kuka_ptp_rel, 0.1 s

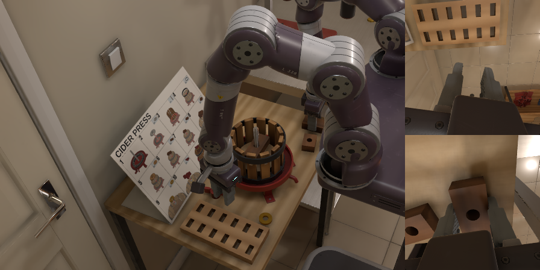R joints 19 61 45 89 0 -15 -22, 292 -269 25, 0 0 -100, 5 -100 0, 41. L joints 19 15 40 113 0 12 -124, 329 279 254, 0 0 -100, -97 26 0, 28. Torso joints 914. Base. Camera -87 859 1219, 43 -55 -72, -85 -51 -12

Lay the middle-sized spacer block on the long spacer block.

R: PTP_REL {A1 0.05, A2 -1.99, A3 0.28, A4 1.79, A5 0.03, A6 -0.07, A7 -0.07}
R: GRIP(31.2)
L: PTP_REL {A1 0.03, A2 -0.02, A3 0.02, A4 0.03, A5 0.02, A6 -0.03, A7 -0.06}
